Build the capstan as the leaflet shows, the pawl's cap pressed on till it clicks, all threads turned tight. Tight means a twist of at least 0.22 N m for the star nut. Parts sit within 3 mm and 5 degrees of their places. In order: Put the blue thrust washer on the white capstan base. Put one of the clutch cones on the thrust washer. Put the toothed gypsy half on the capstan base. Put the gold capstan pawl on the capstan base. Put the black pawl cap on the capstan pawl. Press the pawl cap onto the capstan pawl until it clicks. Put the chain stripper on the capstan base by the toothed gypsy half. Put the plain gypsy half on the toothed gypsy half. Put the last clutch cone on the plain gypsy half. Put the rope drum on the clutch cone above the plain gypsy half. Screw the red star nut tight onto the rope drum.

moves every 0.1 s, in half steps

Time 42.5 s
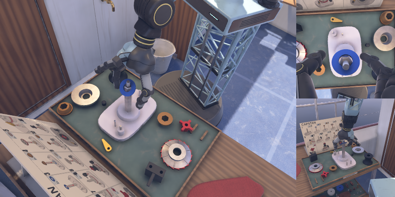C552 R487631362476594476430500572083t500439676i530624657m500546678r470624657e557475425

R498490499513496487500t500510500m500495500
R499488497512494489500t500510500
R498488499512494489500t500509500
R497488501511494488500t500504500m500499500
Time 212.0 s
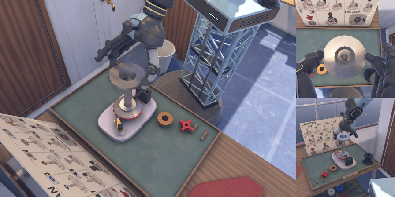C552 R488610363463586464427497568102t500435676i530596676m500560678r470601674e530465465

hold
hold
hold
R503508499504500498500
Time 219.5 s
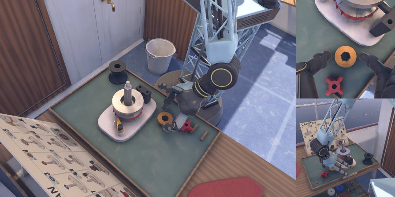C552 R524659356453588502503500600070t500452675i530625657m500545678r470625657e526501411

R500508500
R499504502
hold
hold
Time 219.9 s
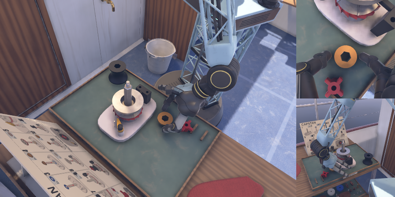C552 R524660356453588502503500600070t500452675i530625657m500545678r470625657e526502411

hold
Rt500503500m500497500
R500500500t500505500m500495500
Rm500495500
Rt500505500m500495500
Rt500505500m500495500
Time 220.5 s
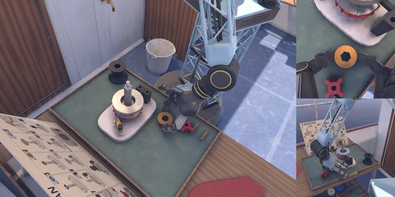C552 R524660356453588502503500600060t500456676i530625657m500540678r470625657e526502411

Rt500505500m500495500
Rt500505500m500495500
Rt500505500m500499500
Rt500503500m500495499
Rt500509498i500495505m500483496r500496503
Rt500516496i500493506m500472492r500493506
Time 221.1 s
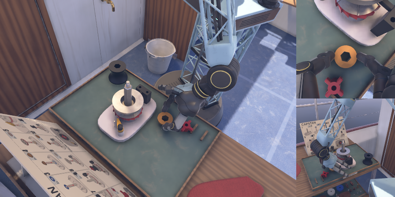C552 R524660356453588502503500600052t500461676i530624658m500536678r470624658e526502411

Rt500519495i500493506m500470490r500492506
R500496500t500521495i500492506m500469490r500492506
R500492500i500492506r500492506
R500484500i500492506r500492505
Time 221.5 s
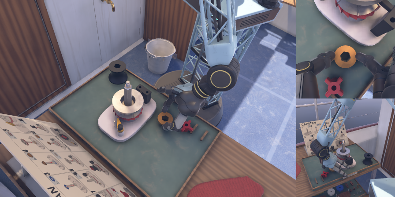C552 R524659356453588502503500600050t500462676i530614666m500535678r470614665e526502411

R499472502i500492505r500492505
R494448501500494500500i500492505r500492505
R491422503500486500500i500493504r500492505
R484402506500474500500i500493504r500492505
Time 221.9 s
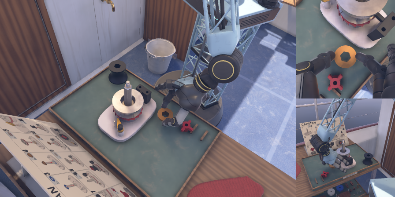C552 R523650356453588499498500600050t500462676i530605672m500535678r470604672e527495417

R480398508500468500500r500492504
R481404506500464500500
R481412506500464500500i500497501
R481418506500464500500r500497501
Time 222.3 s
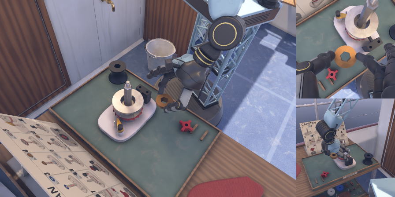C552 R519631357454588488474500597050t500462676i530599675m500535678r470597676e530479435

R481420506498464499500i500497501
R479422505500464500500i500496501
R477424506500464500500
R471426507500464500500
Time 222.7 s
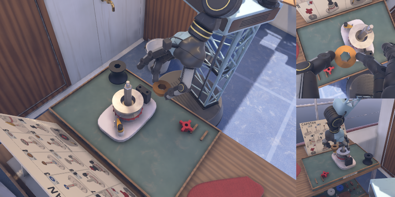C552 R515615358459588477450500587050t500462676i530594676m500535678r470594676e533469452

R463430508498464499500
R446442511498464499500
R429462515499464502500
R415492517500466500500e463504547
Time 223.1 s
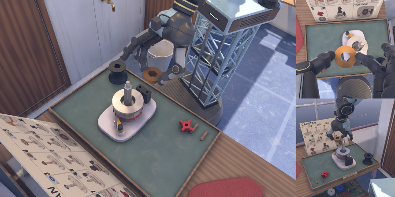C552 R505604360466588467430500571050t500462676i530594676m500535678r470594676e533463467

R411516517500468500500
R420528513498474499500
R439528511498482499500
R467514509499490502500
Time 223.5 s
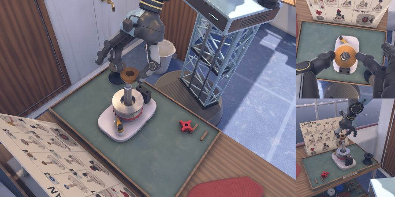C552 R489608363474588461418501557050t500462676i530594676m500535678r470594676e521468473

hold
hold
R502498501500502500500
R500500500500500500500
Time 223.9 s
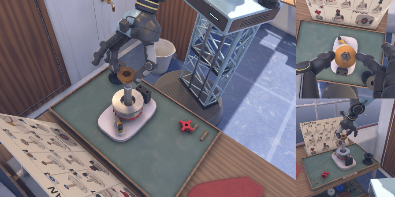C552 R488609363474588461417500556050t500462676i530594676m500535678r470594676e520468473

R504502501501492498500
R506504502502484497500
R502514504501488496500
R501526503499494497500
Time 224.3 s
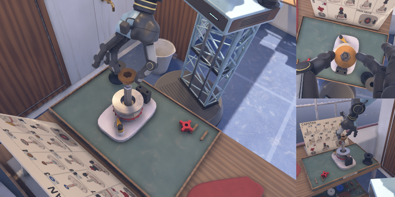C552 R488610364478589460413501549050t500462676i530594676m500535678r470594676e515471476

R503528499
R503524499
R501518503
R501516503
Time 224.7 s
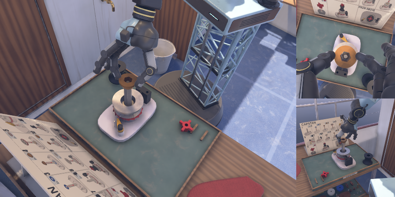C552 R488616364479589460413501549050t500462676i530594676m500535678r470594676e514472472

R500514500
R500514500
R499514502
R502512501
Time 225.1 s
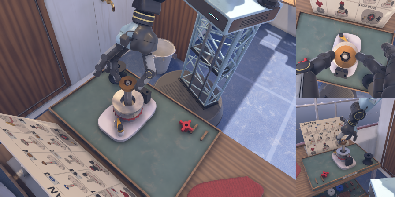C552 R488619363479589459413502549050t500462676i530594676m500535678r470594676e514473470

R502506501
hold
hold
R502518501
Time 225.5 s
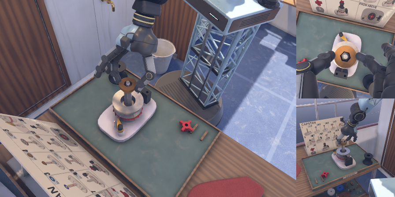C552 R488620363479589459413501549050t500462676i530594676m500535678r470594676e514474469

R500538500
R500554500
R502556501
R502550501
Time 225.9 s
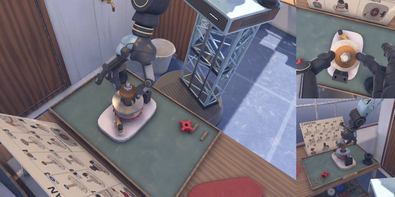C552 R488630363479589459413501549050t500462676i530594676m500535678r470594676e511477462

R502540501
R502526501
R502516501
hold
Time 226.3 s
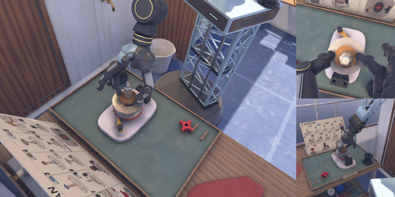C552 R488636363479589459413501549050t500462676i530594676m500535678r470594676e506482460

R500502500
hold
hold
hold
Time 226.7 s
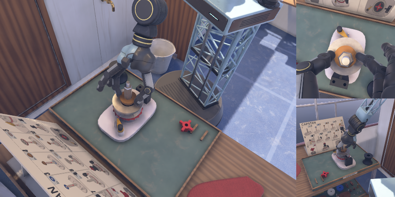C552 R488637363479589459413501549050t500462676i530594676m500535678r470594676e506482460

Rt500515496m500477494
Rt500505499m500492499
Rt500499500m500500501
R501498503m500500499
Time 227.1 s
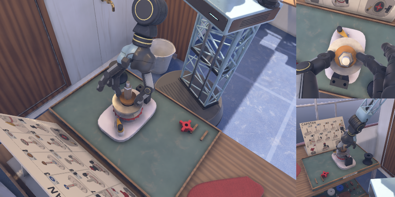C552 R488637363479589459413501549052t500461676i530594676m500537679r470594676e506482460

R502492504t500499500m500500499
R506486509t500497500i500509496m500503499r500509496
R509470516t500494500i500519490m500507500r500517491
R511456522t500491500m500510500r500517490
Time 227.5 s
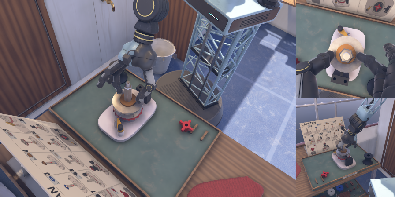C552 R489634365479589459413501549056t500459676i530603672m500539678r470602673e509479461

R518438534t500489500i500516489m500511500r500516489
R523436545t500488500i500513490m500511500r500514489
R506464558t500491500i500511492m500508500r500511492
R488506567m500505500
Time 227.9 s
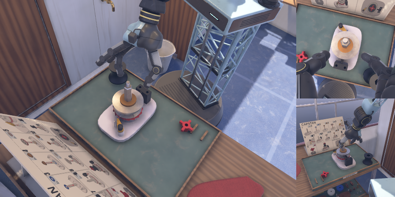C552 R493622374478589459413501549081t500447676i530621659m500551678r470621660e523468468

R473534571i500503498r500503497
R471538575503500499500r500501499e463514540
R472536580e461514546
R470536586e458516554
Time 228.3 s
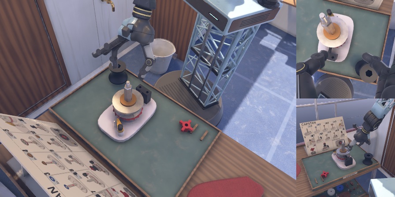C552 R487629389478589460413501549085t500445676i530624658m500553678r470625657e516470477

R466540593i500501499e455520562
R465542597500502500500e457524563
R468540592e459526564
R474536577e463526562
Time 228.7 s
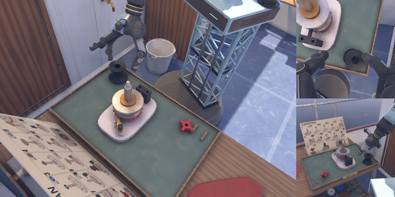C552 R480638408478589460413501549085t500445676i530623658m500553678r470625657e507475490

R478526560e471522553
R487514533e485512529
R498504511e495502507
hold
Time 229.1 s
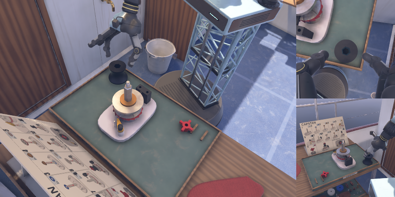C552 R477641416478589460413501549085t500445676i530623658m500553678r470625657e502478497

hold
R497510498506500499500
R493522493509500497500
R492528487512500493500e505500429
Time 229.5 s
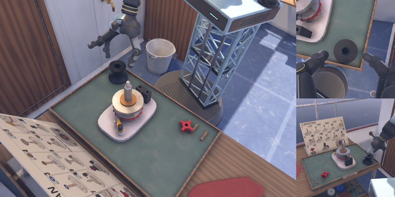C552 R476644415479591463413500549085t500445676i530623658m500553678r470625657e503478492

R492528490513500492500e510500425
R493526493512500494500e515498418
R494528488e497510440
R495536489e472526474
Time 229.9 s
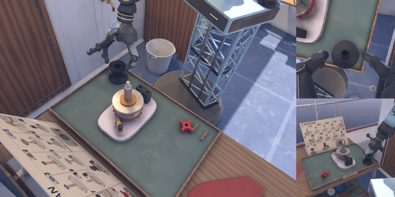C552 R475649413483594469413500549085t500445676i530623658m500553678r470625657e504479478

R497536498503500499500e462532498
R498528499e468528507
R501516498500500500500e480518508
R502508501
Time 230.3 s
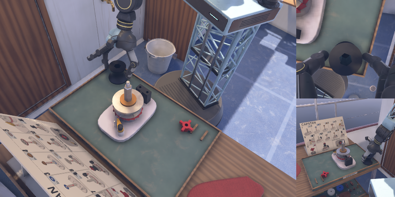C552 R475655412483594470413500549085t500445676i530623658m500553678r470625657e497485478

hold
R500500500
hold
hold
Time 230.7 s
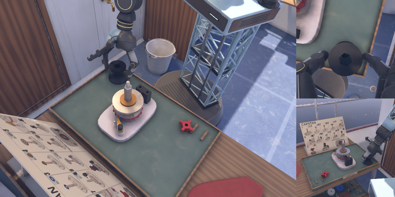C552 R475656412483594470413500549085t500445676i530623658m500553678r470625657e497485479

Rt500501500m500499500
Rt500505500m500495500
hold
Rt500505500m500495500
Rt500505500m500495500
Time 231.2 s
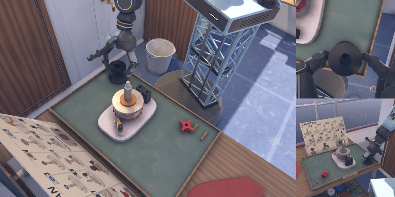C552 R475656412483594470413500549076t500449676i530623658m500549678r470625657e497485479

Rt500505500m500495500
Rt500505500m500495500
Rt500505500m500495500
Rt500505500m500495500
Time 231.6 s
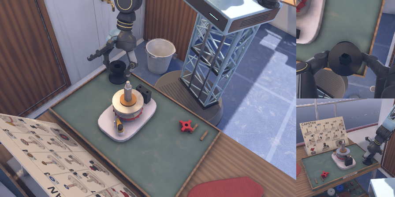C552 R475656412483594470413500549065t500454676i530623658m500543678r470625657e497485479

Rt500505500m500495500
Rt500505500m500495500
Rt500505500m500495500
Rt500501500m500495500
